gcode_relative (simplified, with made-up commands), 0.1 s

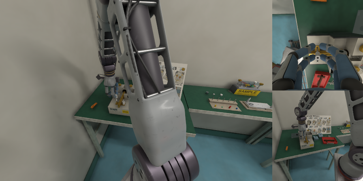R 733 -196 952, 1 0 -100, 50 -87 0, 9, tips 18 -13 147, 18 12 147, -18 13 147, -18 -13 146. Base. Head -50 37. Camera 270 123 1388, 51 -62 -60, -77 -64 0

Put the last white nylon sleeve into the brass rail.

G91 G1 X-0.4 Y-0.5 Z0.0 A0.0 B0.0 C0.0 S8.8
